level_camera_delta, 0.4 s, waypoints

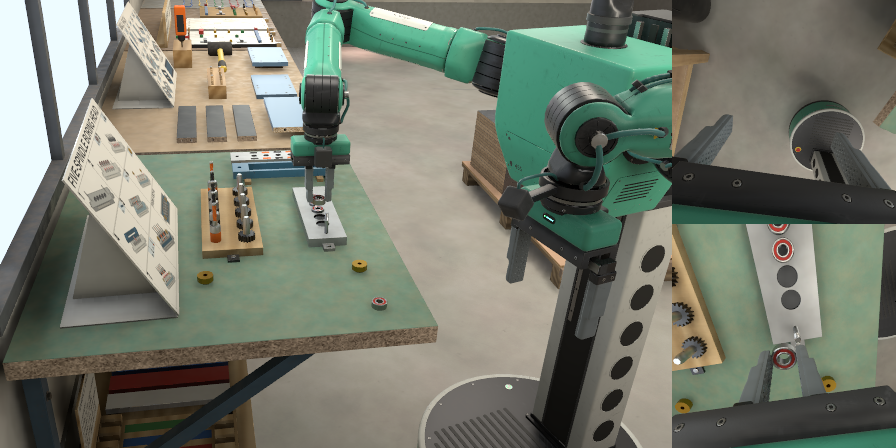R -14 566 1233, 0 100 0, 98 0 19, 27. L 259 417 647, 0 100 0, -42 0 91, 110. Base. Camera 675, 2 46 89, 100 -4 0

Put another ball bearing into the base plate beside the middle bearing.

R503524575501500499473 L500500501500500500500 B500500500
